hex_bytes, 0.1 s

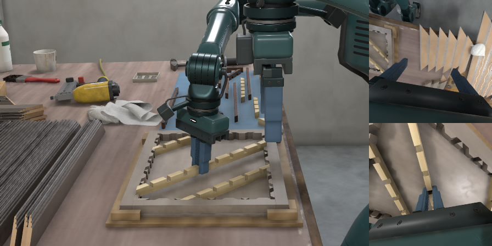R 14 474 1189, -7 100 6, -65 -9 75, 11. L 106 250 791, 0 100 1, -8 1 -100, 110. Base. Camera 516, -1 30 95, 100 4 0

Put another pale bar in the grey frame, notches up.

80180F82B85D808803FFF800800800800800800000800800800
